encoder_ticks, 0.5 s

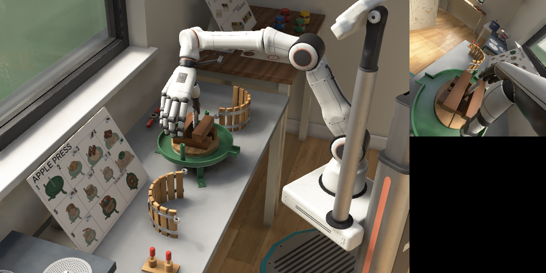R joints -28 25 75 5 105 -130, 483 383 160, -6 0 -100, -52 85 3, 136, tips 22 -20 173, 30 153 174, 5 153 176, -18 154 171, -40 148 145. Torso joints 316. Base. Camera -811 1271 1148, 67 -50 -56, -60 -80 0
1729,2333,2903,2110,3241,567,136,22,-20,173,30,153,174,5,153,176,-18,154,171,-40,148,145,316,0,0,2048

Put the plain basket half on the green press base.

1730,2332,2909,2113,3236,566,136,22,-21,172,30,152,174,5,154,176,-18,154,171,-41,153,142,336,0,0,2048
